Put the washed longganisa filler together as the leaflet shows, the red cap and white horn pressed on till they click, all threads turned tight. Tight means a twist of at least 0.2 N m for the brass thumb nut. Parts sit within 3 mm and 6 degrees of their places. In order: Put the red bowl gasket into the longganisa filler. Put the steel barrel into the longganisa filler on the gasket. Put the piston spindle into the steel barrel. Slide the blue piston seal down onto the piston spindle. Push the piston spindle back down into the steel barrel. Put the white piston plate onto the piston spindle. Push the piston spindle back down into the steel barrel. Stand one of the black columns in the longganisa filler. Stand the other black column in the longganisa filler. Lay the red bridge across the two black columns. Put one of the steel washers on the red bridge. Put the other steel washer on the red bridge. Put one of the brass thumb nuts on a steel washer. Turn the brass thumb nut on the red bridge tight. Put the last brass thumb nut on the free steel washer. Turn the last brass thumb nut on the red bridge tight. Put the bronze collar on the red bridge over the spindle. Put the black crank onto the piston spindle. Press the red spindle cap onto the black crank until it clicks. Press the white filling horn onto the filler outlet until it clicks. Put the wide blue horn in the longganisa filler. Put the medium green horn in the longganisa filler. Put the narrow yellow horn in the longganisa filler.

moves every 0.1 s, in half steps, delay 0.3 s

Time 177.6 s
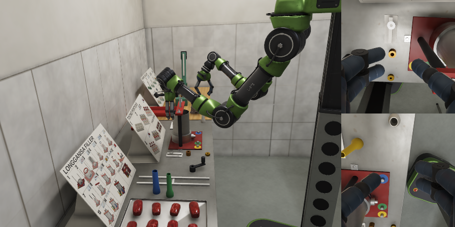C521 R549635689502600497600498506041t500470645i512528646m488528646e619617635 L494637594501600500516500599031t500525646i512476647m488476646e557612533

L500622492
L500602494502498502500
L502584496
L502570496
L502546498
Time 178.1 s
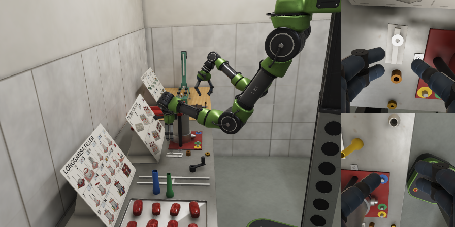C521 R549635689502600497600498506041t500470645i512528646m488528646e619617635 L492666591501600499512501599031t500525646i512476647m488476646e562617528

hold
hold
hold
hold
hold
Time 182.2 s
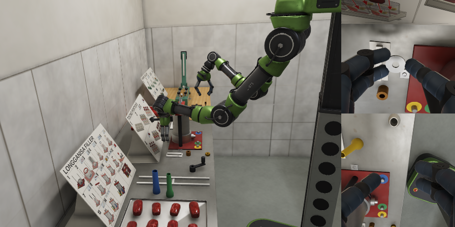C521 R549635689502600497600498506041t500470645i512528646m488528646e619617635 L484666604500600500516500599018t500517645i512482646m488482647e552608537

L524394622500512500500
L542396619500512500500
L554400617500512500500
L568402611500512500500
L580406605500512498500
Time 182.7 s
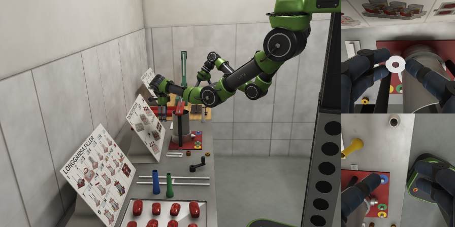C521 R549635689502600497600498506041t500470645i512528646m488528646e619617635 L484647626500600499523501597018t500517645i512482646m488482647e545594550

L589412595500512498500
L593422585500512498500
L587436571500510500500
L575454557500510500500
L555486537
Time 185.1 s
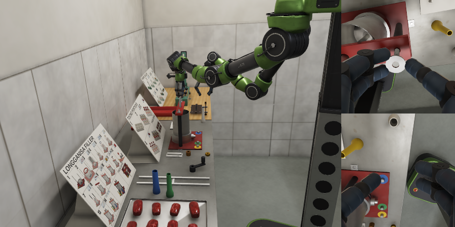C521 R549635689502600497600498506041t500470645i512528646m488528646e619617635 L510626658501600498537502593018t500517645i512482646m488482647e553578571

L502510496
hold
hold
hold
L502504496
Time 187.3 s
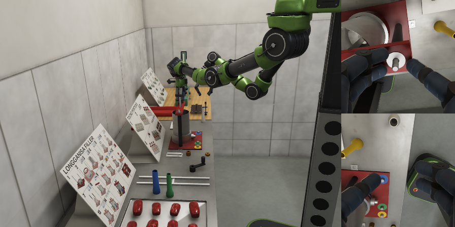C521 R549635689502600497600498506041t500470645i512528646m488528646e619617635 L510634658502600498537502593025t500520645i512479646m488478646e553579571

hold
hold
R500508478500496500500t500501500i500499500m500499500 L502478496i500499501
R497522456500492500500t500506499i500495499m500495499 L500454496t500506501i500493501m500493501
R493538422500484500500t500502500i500499500m500498500 L496418488500496500500i500495501m500495501
R490550392502478500500t500508498i500494499m500494499 L488394470500492500500t500506500i500498500m500497500
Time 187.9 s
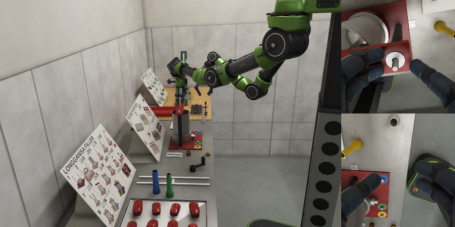C521 R549635689502600497600498506041t500471645i512528646m488528646e619618635 L511633657502600497537502593030t500522645i512475646m488476646e553579571

R490556370502472502500t500501500i500499500m500499500 L475398432500484500500t500503500
R490558356500468502500t500499501i500501501m500501501 L462420393500478500500
R490556350500466502500i500502501m500502501 L452456361500474500500
R490554346500464502500t500497501 L450484345500472500500
R492552346500462502500 L454508337498472500500
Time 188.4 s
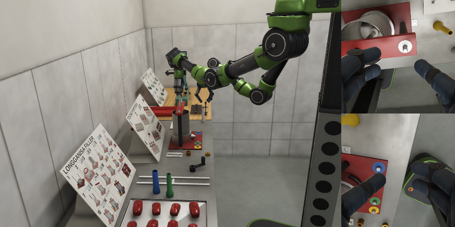C521 R547644672502600498598498519030t500476644i512524646m488524646e623622626 L508618652501600498532502595040t500529645i512472647m488472647e552580570

R494550346500462502500 L458522335498474498500
R494548346500462502500 L466532341498476498500
R496548344500460500500 L470536350498478500500
R494548344498460502500 L476536370498482500500
R494548344498458502500 L482530392498486500500
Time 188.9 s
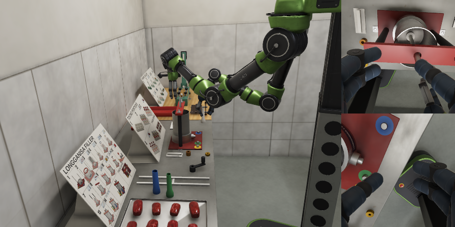C521 R546654642501600500590499543036t500473645i512526647m488525647e632627612 L499616623502600499514501599040t500529646i512472647m488472647e551597554

R492550346498458502500 L485524414
R492548348500458502500 L489518432500494500500
R490548354500460502500 L495514454
R488546364500460502500 L498506476
R488544382498464502500
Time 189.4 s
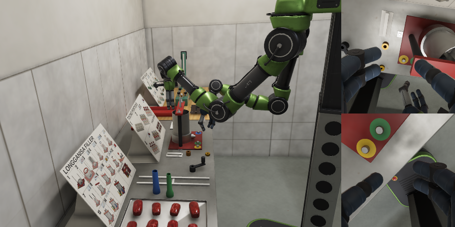C521 R544664612501600500575499566036t500473645i512526647m488525647e638629605 L494622600502600498504501600040t500529646i512472647m488472647e553608539

R487540404498468502500
R491542434498476502500
R495542460
R498532480498492500500
R500518492
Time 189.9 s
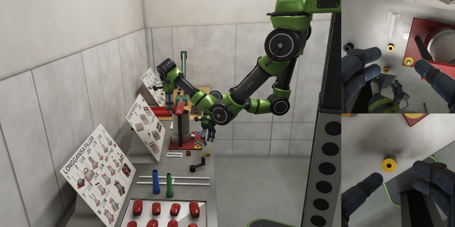C521 R541674587500600501555499583036t500473645i512526647m488525647e637629602 L494624596502600499503501600040t500529646i512472647m488472647e554610536

hold
hold
hold
hold
hold
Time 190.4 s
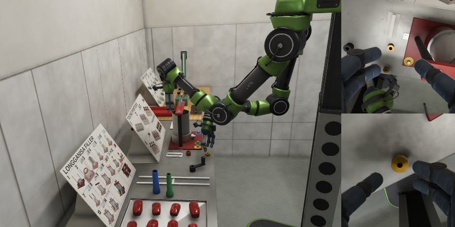C521 R541678584500600500552500585036t500473645i512526647m488525647e636628601 L494624596502600499503501600040t500529646i512472647m488472647e554610536

hold
L502500502
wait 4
R502512500
R502528502502500502500
R502542502
R502546502
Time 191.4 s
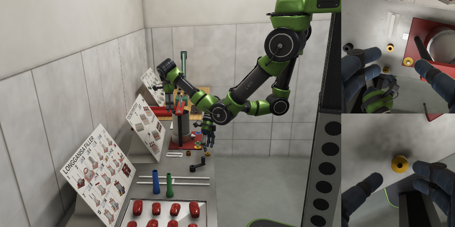C521 R541678584500600500552500585036t500473645i512526647m488525647e636628601 L494624596502600499503501600040t500529646i512472647m488472647e554610536

R502544500
R502536500500500500500
R502522498
hold
hold
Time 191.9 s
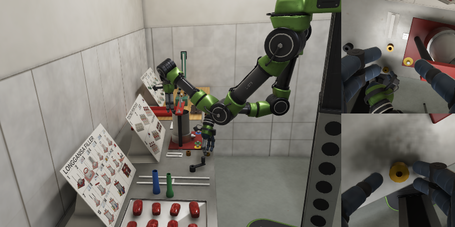C521 R541685585500600501552500585036t500473645i512526647m488525647e637629601 L494624596502600499503501600040t500529646i512472647m488472647e554610536

R502500500t500504500i500496500m500495500
R502500500t500505500i500495500
Rt500505500i500495500m500495500
Rt500505500i500495500m500495500
Rt500505500i500495500m500495500
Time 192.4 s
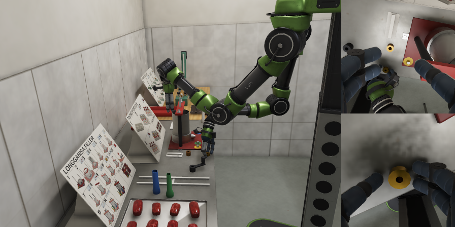C521 R541688585500600500552500585032t500474645i512524647m488524647e637629601 L494624596502600499503501600040t500529646i512472647m488472647e554610536

Rt500505500i500495500m500495500
Rt500505500i500495500m500495500
Rt500501500i500499500m500499500
Rt500504499i500497499m500497499
Rt500507497i500495498m500495498
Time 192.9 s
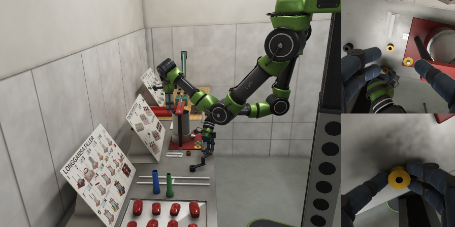C521 R541688585500600500552500585020t500481646i512518647m488517647e637629601 L494624596502600499503501600040t500529646i512472647m488472647e554610536

Rt500509496i500493497m500493497
R502492500
R502486500t500508497i500493497m500492497
R502480498i500493498
R502478498
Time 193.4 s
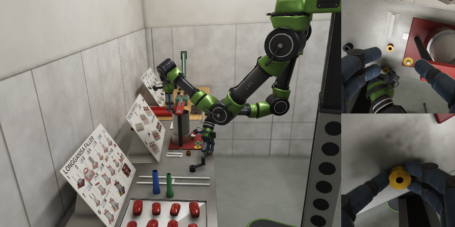C521 R541688585500600500552500585017t500483645i512517646m488516647e637629601 L494624596502600499503501600040t500529646i512472647m488472647e554610536

R502482498
hold
hold
hold
R500498500
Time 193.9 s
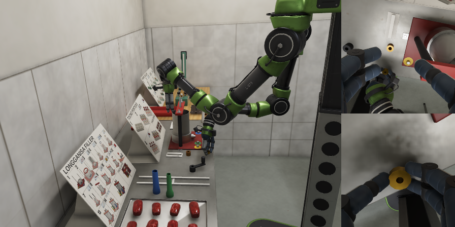C521 R541685584500600500552500585017t500483645i512517646m488516646e637629601 L494624596502600499503501600040t500529646i512472647m488472647e554610536

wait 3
R504480514
R504458530
R501428558500502500500
R497404582500504500500
R490388602
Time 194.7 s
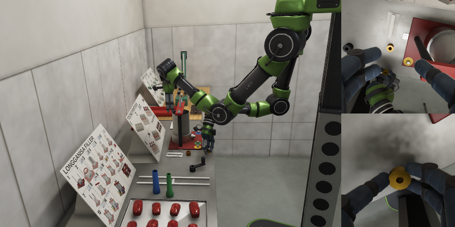C521 R541683586500600500552500585017t500483645i512517646m488516646e637629602 L494624596502600499503501600040t500529646i512472647m488472647e554610536

R486382612502506498500
R480382618502506498500
R476382620502508498500
R472384622502508498500
R468386624502508498500
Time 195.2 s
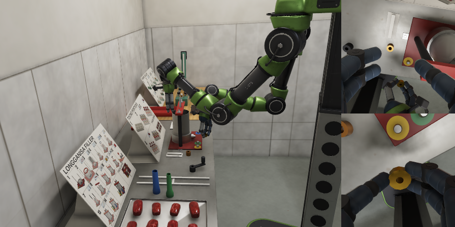C521 R539663605500600500555500584017t500483645i512517646m488516646e631628605 L494624596502600499503501600040t500529646i512472647m488472647e554610536

R462388623502508498500
R456392623502508498500
R446394621502510498500
R436398617502510498500
R426404611502510498500
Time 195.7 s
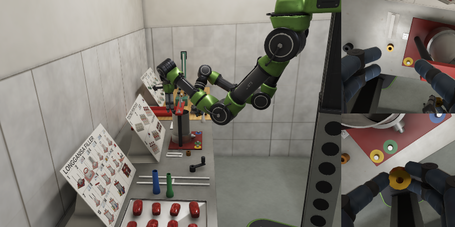C521 R533643627500600501559499581017t500483645i512517646m488516646e619623612 L494624596502600499503501600040t500529646i512472647m488472647e554610536

R420414601502508500500
R423432585502508500500
R429450567502508500500
R447482543
R468510526
